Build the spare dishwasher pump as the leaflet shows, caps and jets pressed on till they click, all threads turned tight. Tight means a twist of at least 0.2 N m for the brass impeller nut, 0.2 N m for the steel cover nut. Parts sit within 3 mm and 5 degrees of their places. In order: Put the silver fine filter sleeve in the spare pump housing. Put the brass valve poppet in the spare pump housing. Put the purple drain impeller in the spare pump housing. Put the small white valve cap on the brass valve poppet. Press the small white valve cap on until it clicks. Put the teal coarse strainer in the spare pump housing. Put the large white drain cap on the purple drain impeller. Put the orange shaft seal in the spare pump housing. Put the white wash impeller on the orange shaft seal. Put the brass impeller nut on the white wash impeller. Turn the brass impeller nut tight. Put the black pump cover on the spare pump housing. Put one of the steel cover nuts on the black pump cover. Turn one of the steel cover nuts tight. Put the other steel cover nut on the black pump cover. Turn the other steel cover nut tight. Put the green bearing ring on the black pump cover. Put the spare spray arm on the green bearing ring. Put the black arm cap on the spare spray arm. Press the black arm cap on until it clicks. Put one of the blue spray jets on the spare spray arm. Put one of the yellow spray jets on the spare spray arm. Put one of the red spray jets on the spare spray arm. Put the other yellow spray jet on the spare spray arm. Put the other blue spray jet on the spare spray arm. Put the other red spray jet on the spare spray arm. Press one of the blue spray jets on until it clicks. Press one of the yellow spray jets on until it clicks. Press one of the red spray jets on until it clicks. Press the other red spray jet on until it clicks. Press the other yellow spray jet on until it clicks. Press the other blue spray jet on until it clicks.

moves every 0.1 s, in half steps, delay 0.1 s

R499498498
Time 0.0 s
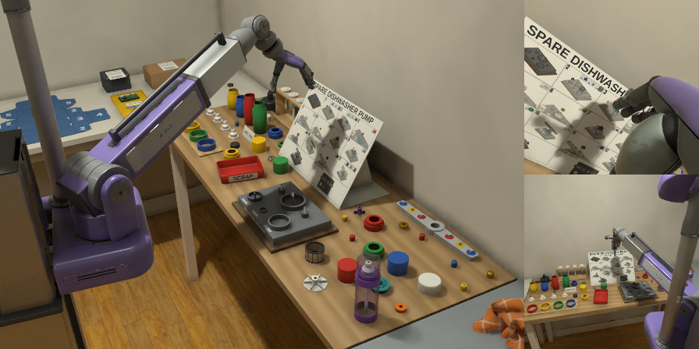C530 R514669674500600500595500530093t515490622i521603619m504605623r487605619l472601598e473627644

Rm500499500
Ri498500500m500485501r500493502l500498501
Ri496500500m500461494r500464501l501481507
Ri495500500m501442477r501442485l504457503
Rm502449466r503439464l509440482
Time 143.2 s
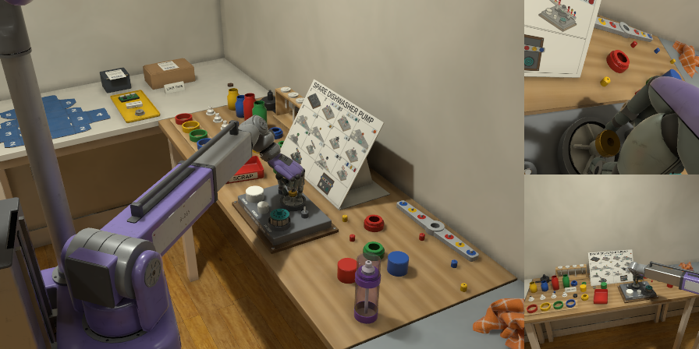C530 R511734623499600500598501478015t514523622i516572623m507533575r492528569l483531560e474682600

R499498496502392498500m500501503l500501504
R498498498502394498500m500501503r500501503l500501502
R498498498502392500500r500501503l500501502
R501498496502394500500
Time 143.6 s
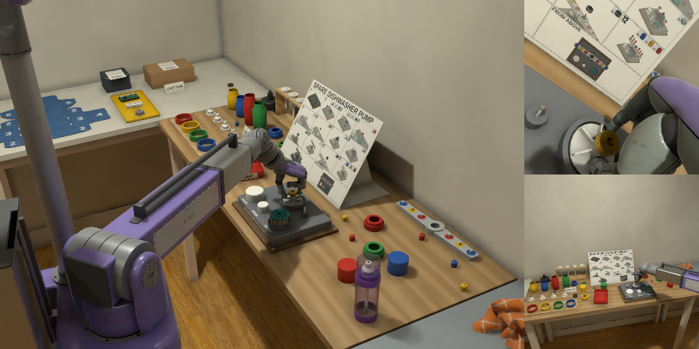C530 R511734623500600500586500551015t514523622i515572623m507535581r492530575l482532566e479682582

R503498497502394500500m499501503r500501502l500500504
R503498497502392500500m499501503
R502498498502392500500
R502498498502392500500t501502500i500498500m500501503
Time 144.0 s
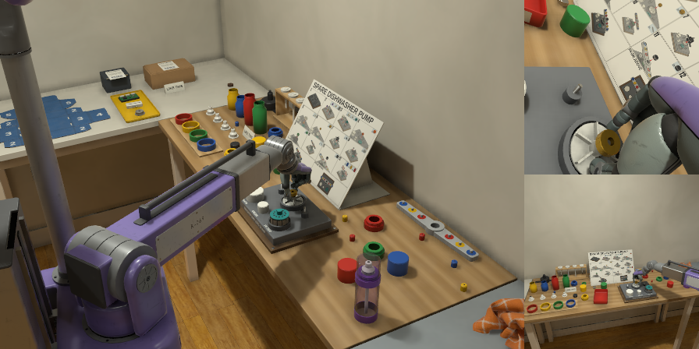C530 R511734623501600499529501596015t514523622i515572623m506536585r492531578l482532570e494682575

R500498500502392500500t501506500i500495500
R500496500502396502500
R500496498502412502500t500505500i500495500
R500496498500436502500t500505500i501495500
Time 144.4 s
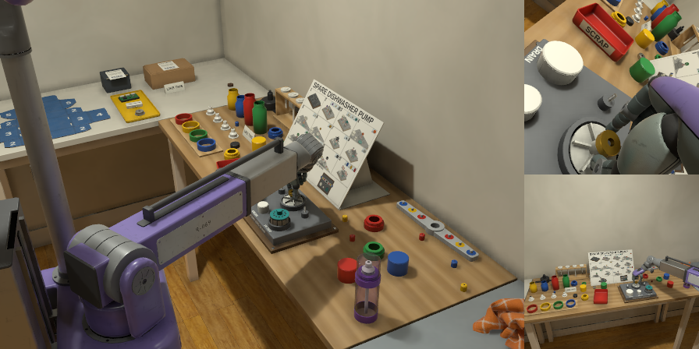C530 R511734623501600500458500591008t515528622i515567623m506536587r492531578l482532570e511682581

R500496498500464502500i501495499
Rt500503499
Rt500510496i501490498m500499497r500499497l501500498
R498498498t500516494i502483496m500498496r500499496l502499496
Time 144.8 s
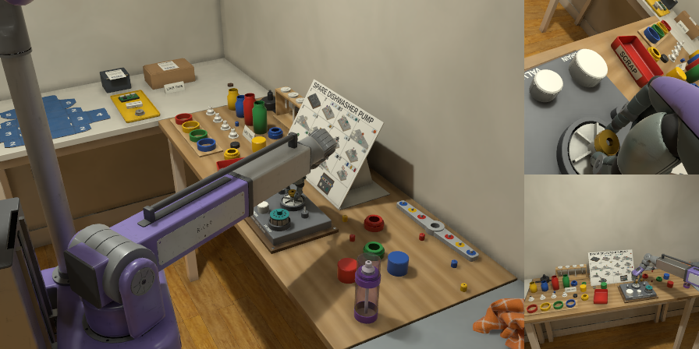C530 R511734623501600501439500579006t516530622i516566623m506536587r492531578l482532570e515682584

Rt501518493i503481495m500498496r500499496
R498498498500510500500m500498496r500499496l502499496
R498498498500530500500m500498496r500499496l501499496
R498496498500558500500m500498496r500499496l501499496
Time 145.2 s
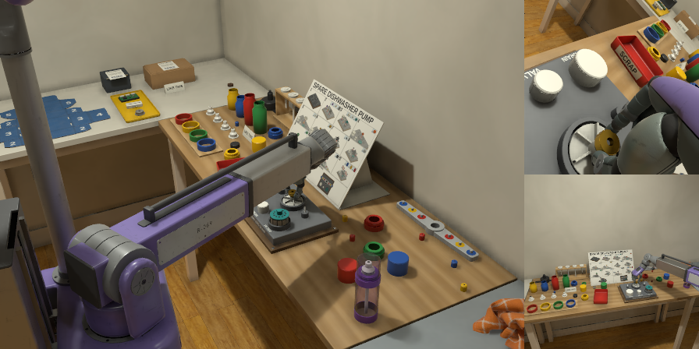C530 R511734623500600500443500582003t516531622i516565623m506534582r492530574l483531565e513682582

R498498498500584500500m501499496r500499496l501499496
R498498498500600500500m501499496r500499496l501500497
R498498498502606500500m500499496r500499496l501500497
R498498498502608498500t504517494m500499496r500499496
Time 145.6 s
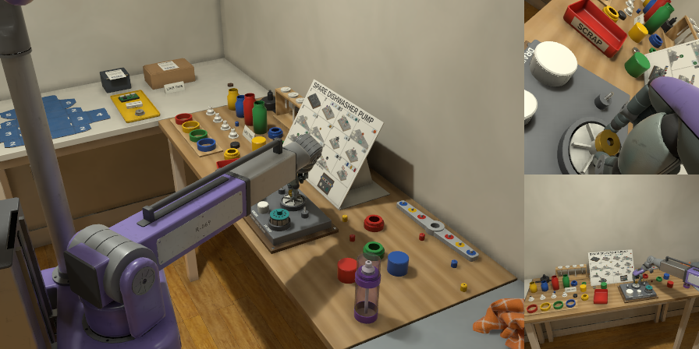C530 R511734623500600500499500600002t514531622i516565623m507533577r492529569l484530560e498682575

R498496498500606498500m500499496r500500496l500501498
R498496498500606498500
R498498498500606498500m500500497r499500497l500501499
R498498498500606498500
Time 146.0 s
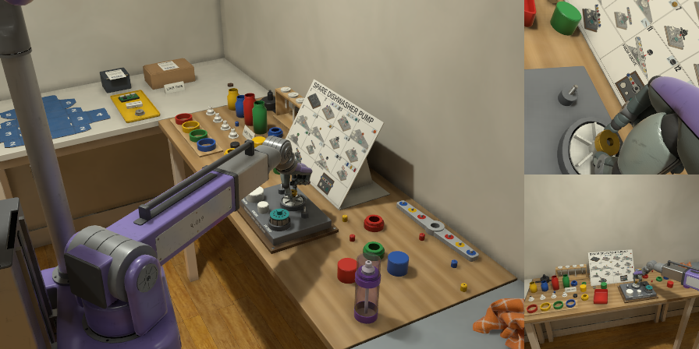C530 R511734623499600501567500574002t515531622i516565623m507531573r492528566l483531557e481682579

R500496500498606500500
R500496500498608500500t504517494m500501498r500501498
R500496498498608500500
R498496498498608498500
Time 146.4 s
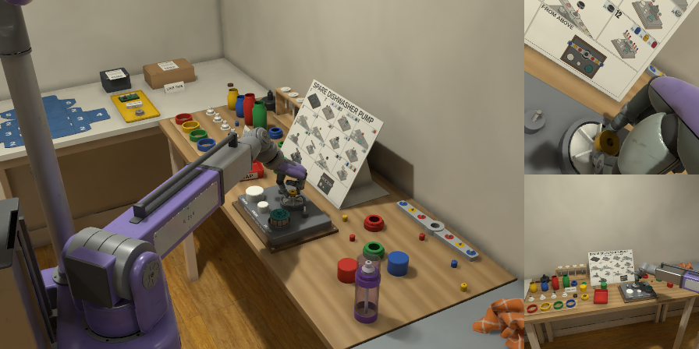C530 R511734623499600501600501509003t515531622i516564622m507532570r492528565l483531557e474682595

R500498500498610500500
R500496500498608500500
R500496498498608502500
R500496498498596502500t502509497i500491498r500500499
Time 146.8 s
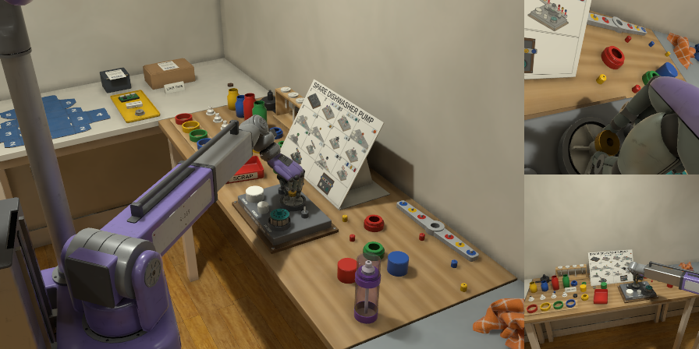C530 R511734623501600502579500439003t515530622i516564622m507533570r492529565l483531557e478682615

R500496498498576502500t501500500i501500500r500499500
Ri500501500r499500500
R500496500498494502500t501500500r500500499
R498496498500450502500t501500500i500501500r500501500
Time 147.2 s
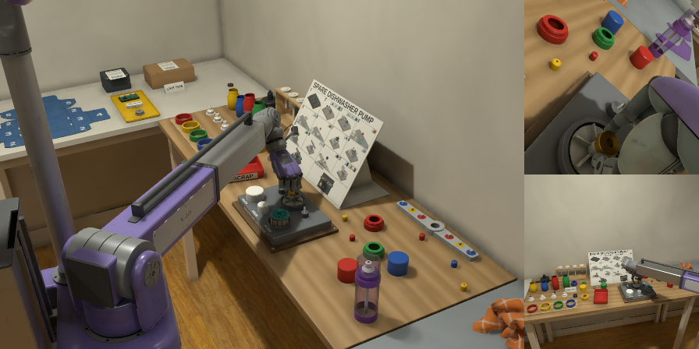C530 R511734623501600501547500412006t515528622i517566623m507533570r492528565l483531557e484682622

R498498498500416500500t500499500i500501500
R498498498500398500500t500497499i500503500
R498498498500394500500t500497499i500503500r500500499
R498498498500392498500i500502500
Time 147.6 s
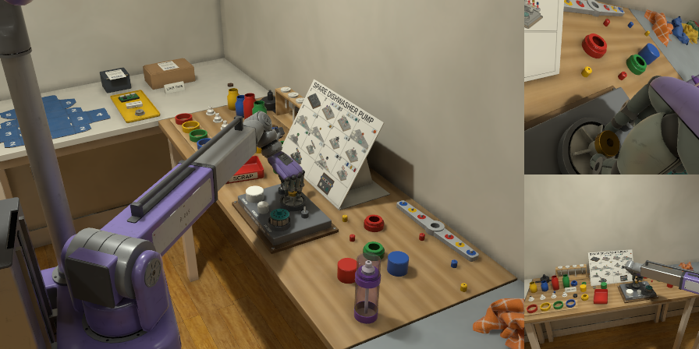C530 R511734623500600500588501452009t515527622i516568623m507533570r492529565l483531557e475682607

R499498496500392498500t500497500m500500505r500500503l500500505
R498498498500394498500i499501500m500501511r499501507l499500505
R498498498502394498500m499502511r499501505l499501510
R501498496502392500500i499501500m499503509r499500503l499501506
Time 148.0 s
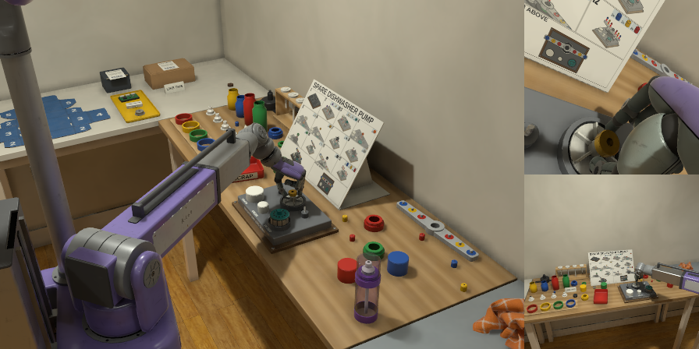C530 R511734623500600499597500525013t515524622i516570623m507533577r492529570l483531561e475682588

R501498496502392500500i499501500m499502506r500501503
R500498498502394500500m500501504r500501503l500501502
R500498498502394500500m500501503r500501503l500501502
R502496498502392500500m500501502r500501503l500501502
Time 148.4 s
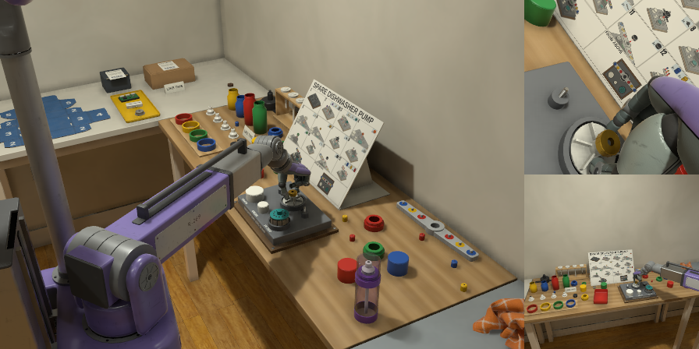C530 R511734623500600499554501584015t515523622i515571623m506535585r492531574l482532566e487682576

R502496498502392500500r500501503l500501502
R500498498502394502500t500503500i500499500l501500504
R500498498502392502500t500504500i500498500
R500496498502402502500
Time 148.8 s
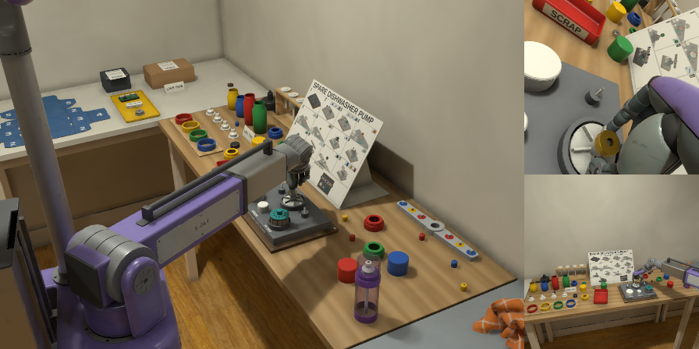C530 R511734623501600499483501599014t515525622i515571623m506536586r492532578l482533570e506682577

R500496498502422502500t500504500i500498500m500500501
R498498500502450502500i500498500
R500498498500476502500t500503500i500498500
Rt499500500i500497500
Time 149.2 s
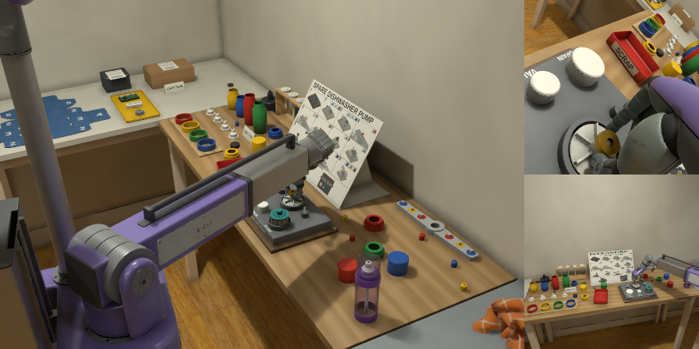C530 R511734623501600501440500580008t515528622i515568623m506536587r492532578l482532571e514682583

Rt499498500
Ri500496499
R498498498500504500500t501506499i501495499m500500499r500499499l500500499
R498498498500520500500t502514497i502488498m500499496r500499496l501499497
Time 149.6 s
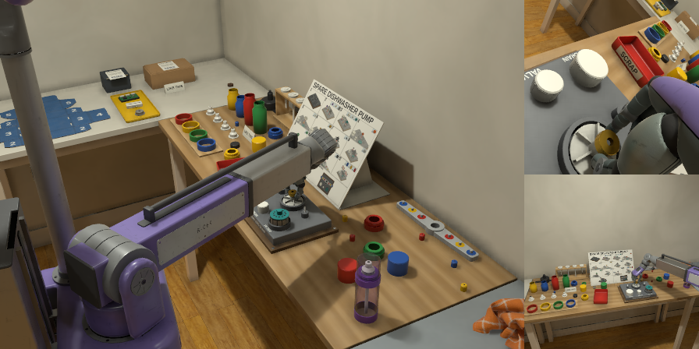C530 R511734623500600500439500579009t515527622i515566623m506536587r492532578l482532571e515682584

R500496498500544500500t502519494i503483496m500498496l501499496
R498496498500572500500t501516494m500498496r500499496l502499496
R498498498502594500500t502517494i502481495m500498496r500499496l502500496
R498498498502604500500m500498496r500499496l502500496
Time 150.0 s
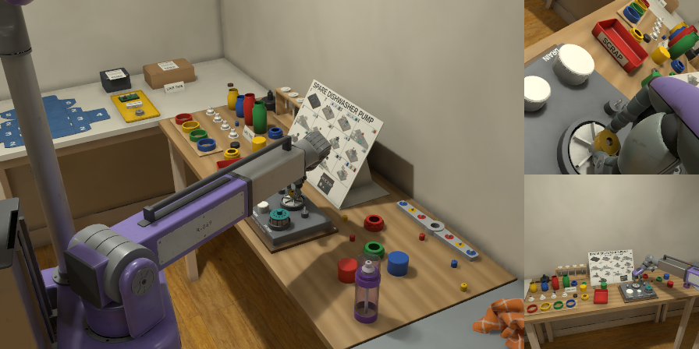C530 R511734623500600500472500596003t514531621i516565623m506534583r492530575l483531566e505682577

R498498498500606498500m500499496r500499496l501499496
R498498498500606498500m501499496r500499496l500499496
R498496498500606498500m501499496r500499496l500499496
R500498498500608498500t504517494m500499496r500499496
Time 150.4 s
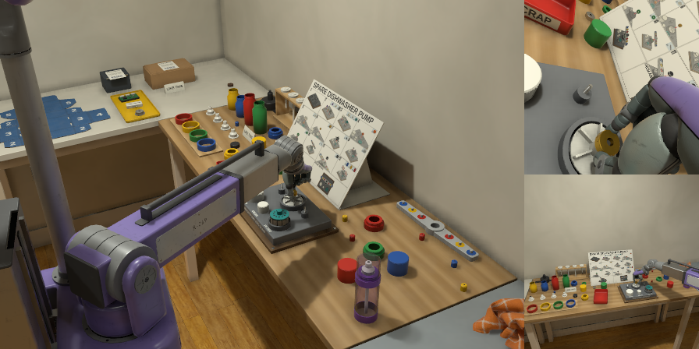C530 R511734623499600500544500590002t514531621i515565623m507533578r492529570l484530561e487682576

R500498498500606498500m500499496r500499496l500501498
R500496498500606498500m500499496r500500496
R500496498500608498500
R500498498498608500500i503482496m500500497r500500497l501500499
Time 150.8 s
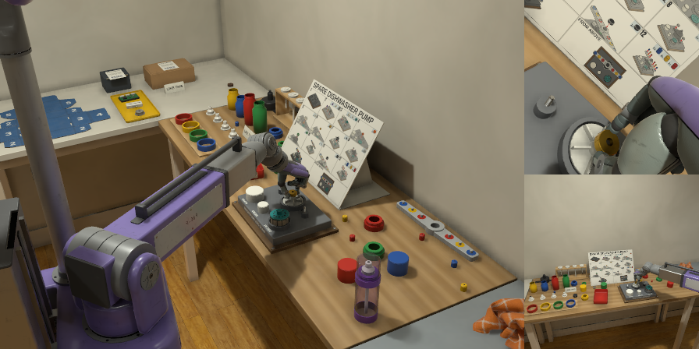C530 R511734623499600501593500536002t515531622i515564622m507531573r492528566l483531557e475682588

R500498498498608500500
R500496498498608500500
R498496500498610500500
R498498500498608502500
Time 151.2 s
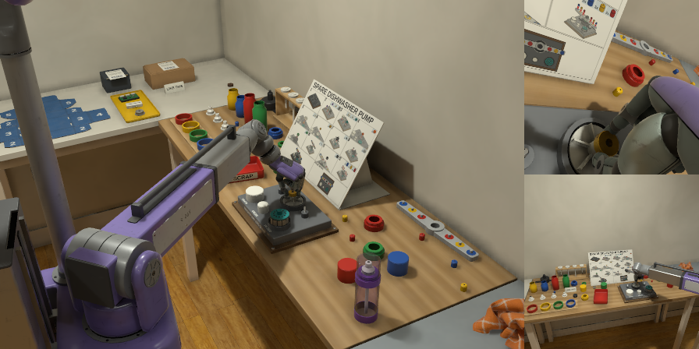C530 R511734623500600502593500463002t514530622i516563622m507532571r492528565l484531556e475682608

R500496500498604502500t503514495i501488497m500501499
R500496500498586502500t501505499i500496499m500500499
R498496500498560502500t501500500i500501500m500500501r500500501
R498496498498514502500t501499500m500500501r500500501
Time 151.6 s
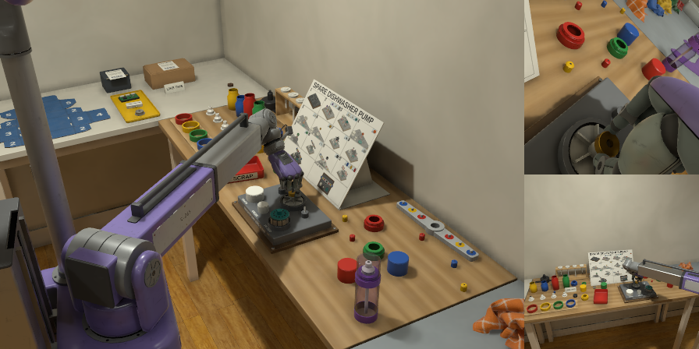C530 R511734623501600501551501414004t513529622i516564623m507532570r492528565l484531556e484682622

R498496498498470502500t502499500i500501500r500500499
R498498498500430502500t501499500r500500499
R498498498500408500500t501497500i500502500
R498498498500396500500t500494500i499507500m500500504r500500503l500500502
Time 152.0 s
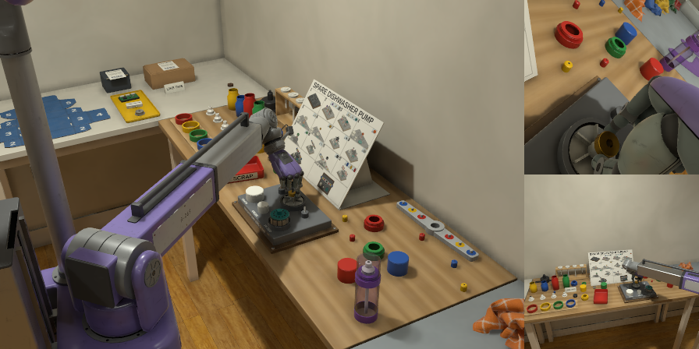C530 R511734623500600501572501430006t514528622i516566623m507532571r493528565l484531556e478682614

R498498498500394498500i499507500m500501507r499500505l499500508
R498498498500392498500t500498500i499504500r499502508l499500507
R499496496500394498500t501500500m499503510r499502507l499502510
R500498498500394500500t501501500i500499500r500501503
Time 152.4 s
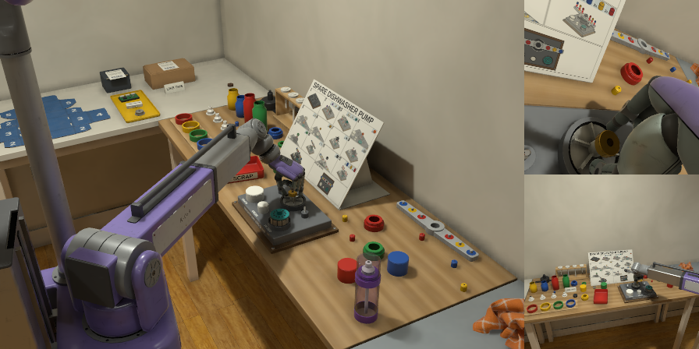C530 R511734623500600500600500497015t514523622i515572623m507533578r492529572l483530563e474682594

R500498498502394500500m499502507r500501503l500501505
R501498496502392500500r500501503l500501504
R501498496502394498500m500501502l500501502
R501498496502394500500l500501502
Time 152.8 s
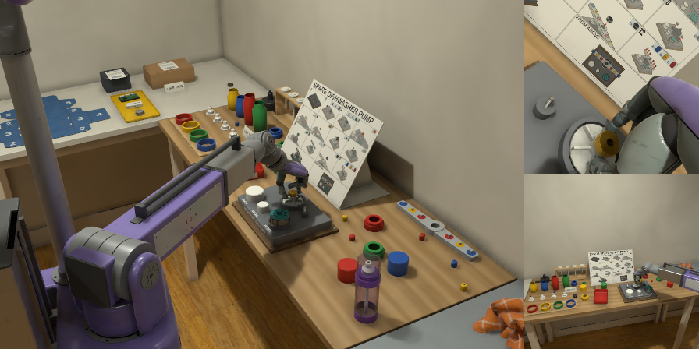C530 R511734623500600499575501566015t515523622i515572623m506535586r492531577l482532569e482682579

R503498497502392500500m500501501
R502498498502392500500
R502498498503394503500t500502500i500494499
R500496498502394502500t500505500i500491499
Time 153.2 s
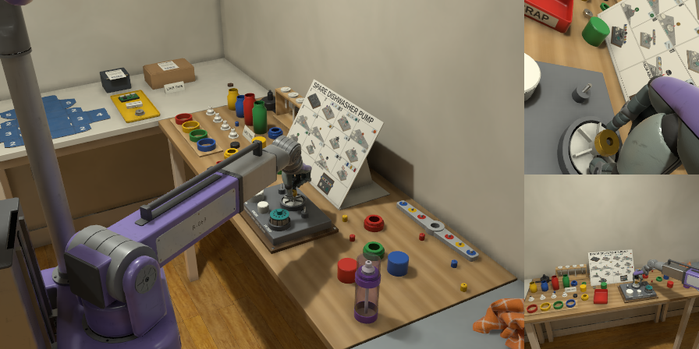C530 R511734623501600499510501599015t515523622i515571623m506536587r492531578l482533570e499682575

R500496498502396502500t500505500i500493499
R500496500502412502500t500505500i500502500
R500498498502434502500t500504500
R500498498500464502500t500500499i500502500
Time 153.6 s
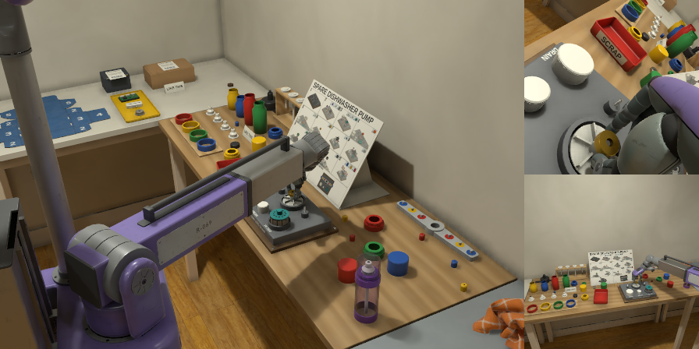C530 R511734623501600501447500585008t515528622i515567623m506536587r492531578l482533570e513682582

Rt501506498i501494499m500499499r500500499l501500500
Rt501512496i502486498m500498496r500499496l501499497
R498496498t501517494i502482496l501499496
Ri502484496m500498496r500499496l502499496
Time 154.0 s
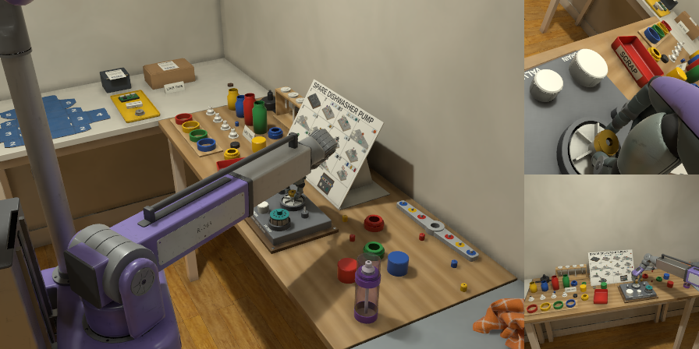C530 R511734623500600501439500579005t516530621i516565623m506535585r492531576l482532568e515682584

Rt501517494i502484496m501498496r500499496l502500496
R498498498500504500500t502517494m501498496r500499496l501500496
R498498498500520500500m500499496r500499496l501499496
R498496498500544500500m500499496r500499496l500499496
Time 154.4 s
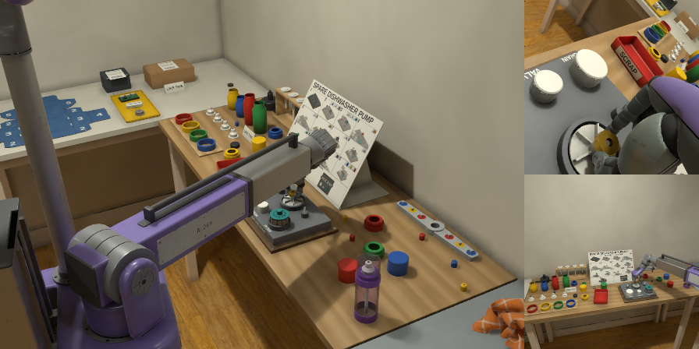C530 R511734623500600500441500580003t515531621i515565622m507533580r492529572l483531563e514682583

R498498498500572500500m500499496r500499496l500500496
R498498498500592500500m500499496r500499496l500500497
R498498498500604500500m500499496r500499496l500500498
R498498498500606498500
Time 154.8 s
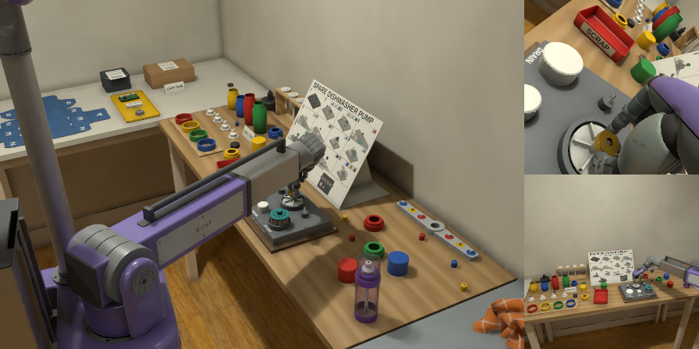C530 R511734623500600500489500599002t514531621i515565622m507532575r492528568l483531558e500682575

R498496498502608498500m500500497r500500497l501500499
R498498498502608498500
R498498498500606498500
R500498498498606498500t505517494m500500497r500501498
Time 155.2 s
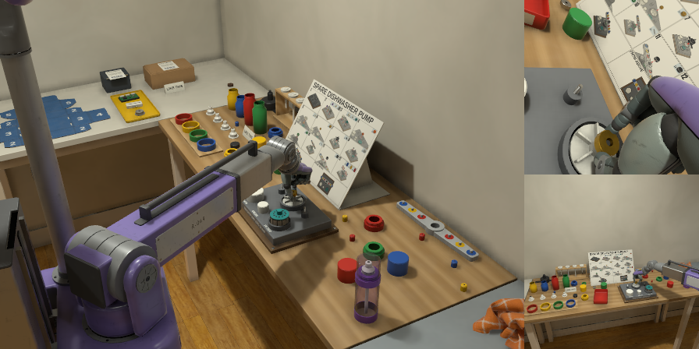C530 R511734623499600501560500580002t514531621i515565623m507532572r492528565l484531557e483682578

R500496498498608498500
R500496498500608498500
R500498498500608498500
R500498498498608500500
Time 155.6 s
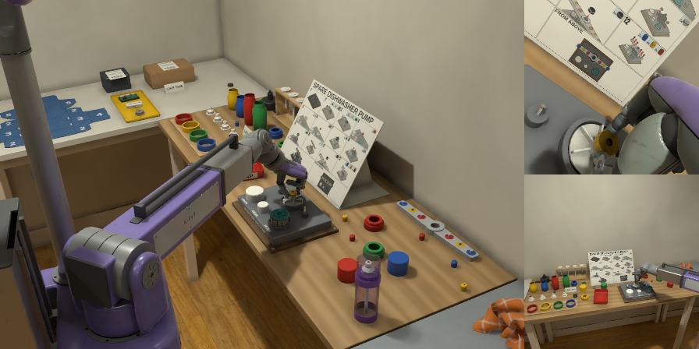C530 R511734623500600502598500518002t515531621i515565622m507532570r493529565l484531557e474682593

R500496498498608502500
R500496500498608502500
R500496498498608500500
R500496498498604502500t503513496i502488498
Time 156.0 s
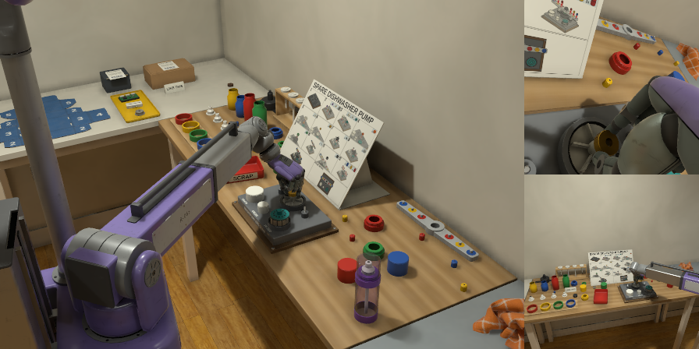C530 R511734623500600502585501447002t515531621i515565622m507532570r493529565l484531557e477682612

R500496498498588502500t501504499i500496499
R500496498498562502500t501500500i500501500r500500501
R500496498498516502500t501500500r500500501
R500498500498472502500t501500500i500501500r500500499
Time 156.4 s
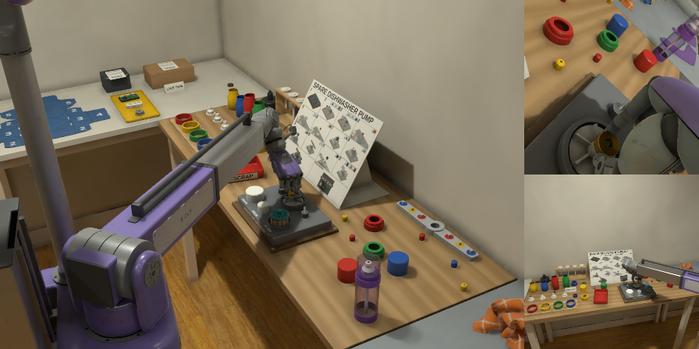C530 R511734623501600501546501411005t514529622i515566623m507532570r493529565l484531557e485682622

R498498498500430500500t501500500i500501500r500500499
R498498498500406500500t501498499i500503500
R499496496500394500500t501497499i500504500
R498498498500394498500t500497499
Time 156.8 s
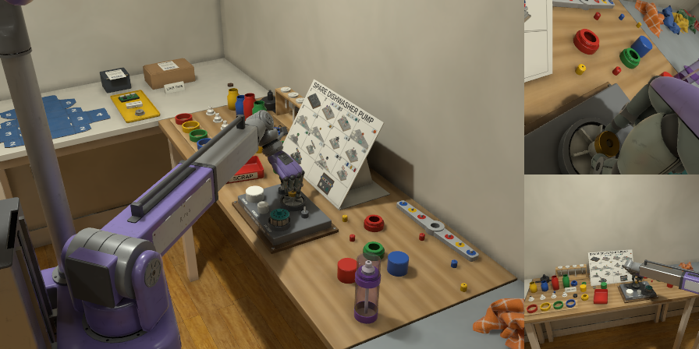C530 R511734623500600500583500444008t515527622i515568623m507532570r493528565l484531557e476682609

R498498498500394498500i500501500
R498498498500394498500t500498501m500500506r499501505l499500502
R501498496502392498500i500501500m500502511r499501506l499500508
R501498496502392500500m500502508l499500507
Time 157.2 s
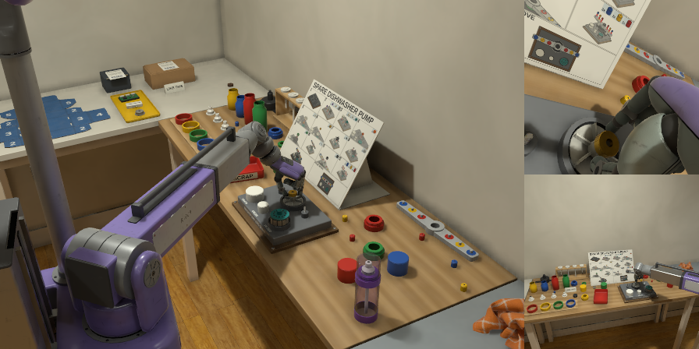C530 R511734623500600499599500515011t515524621i515570623m507532573r492529568l483531558e475682590

R501498496502392500500m500501505r500501504l500501507
R500498498502392500500m499503505r500501503l500501504
R500498498502392500500m499503505r500501503
R500496498502394500500m499503505r499501503l500501502
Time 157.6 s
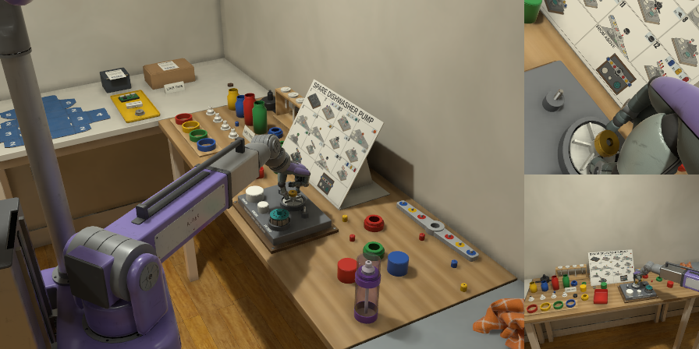C530 R511734623500600499562501579014t515524622i515571623m506535581r492530574l482531566e486682577

R503496497504394501500m500501503r499501503l500501502
R502498498504394501500t500502500m500500503r500501503l500501504
R500498498502392502500t500505500i500497500l500501504
R500498498502396502500t500505500r500500501
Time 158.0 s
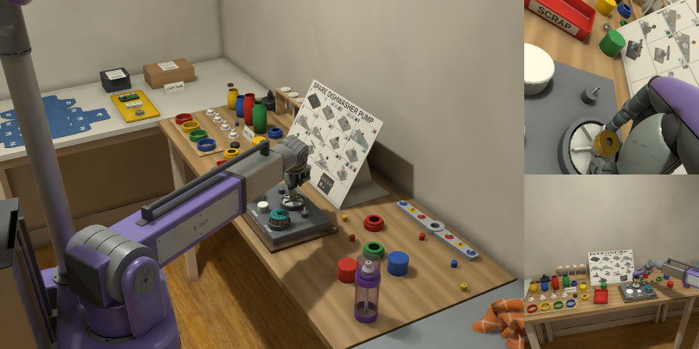C530 R511734623501600500492500600014t515525622i516571623m506536586r491531578l482532569e503682576

R500496498502412502500t500505500i500496500
R500496498502436502500t500504500i500496500
R500496498500464502500t500504500i500496500
Rt500499500i500495500
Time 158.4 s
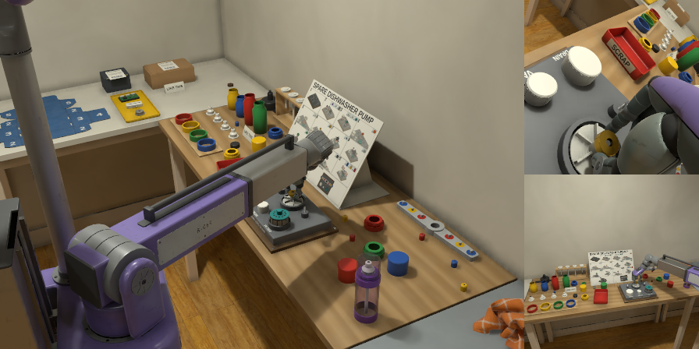C530 R511734623501600501441500581007t515529622i515567623m506536587r491532579l482532570e514682583

Rt500506498i500494499m500500499r500500498
Rt501513495i502487497m500498496r500499496l501499497
Rt502519493i503482496
Rm500498496r500499496l502499496
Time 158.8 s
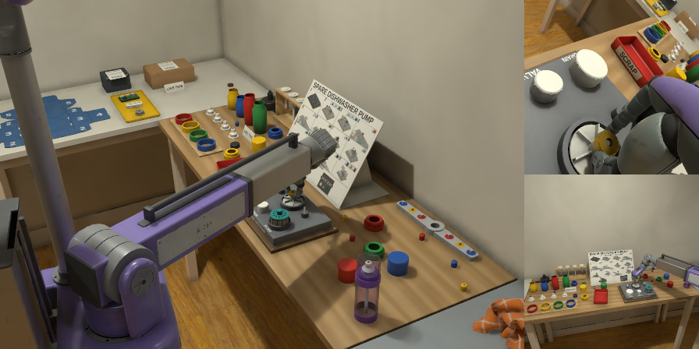C530 R511734623500600501439500579004t516531622i516565623m506535584r491531576l482532568e515682583

Rt501517494m501498496r500499496l502500496
Rm501499496r500499496l502500496
Rm500499496r500499496l501499496
Rm500499496r500499496l500499496
